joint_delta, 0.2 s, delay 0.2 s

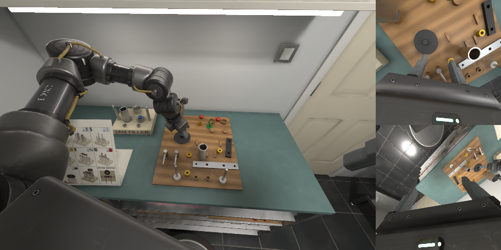R joints 151 41 -79 139 -68 59 -137, 266 -183 488, 11 16 -98, 20 96 18, 110. L joints 99 38 -110 116 -63 -13 -41, 527 217 139, 27 -13 -95, -45 -89 -1, 53. Torso joints 812. Base. Head 21 46. Camera 125 29 649, 64 25 -72, 36 -93 0

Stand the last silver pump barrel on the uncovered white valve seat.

R504498500493495505494500 L475366504496497445621500 T496 E499500
